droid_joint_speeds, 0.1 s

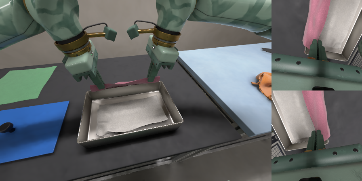R joints 129 41 -91 112 -100 104 -50, 483 -123 115, 1 18 -98, 100 -1 1, 2. L joints 115 26 -75 106 -117 118 -48, 483 50 115, 1 -17 -99, -100 1 -2, 2. Torso joints 165. Base. Camera 228 -16 344, 66 -14 -74, -20 -98 0

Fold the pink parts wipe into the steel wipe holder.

[-0.09, 0.18, 0.12, 0.65, -0.01, -0.13, 0.53, 0.99, -0.15, 0.04, 0.11, 0.59, -0.01, -0.04, 0.54, 1.00, 0.000, 0.000, 0.000, 0.00]
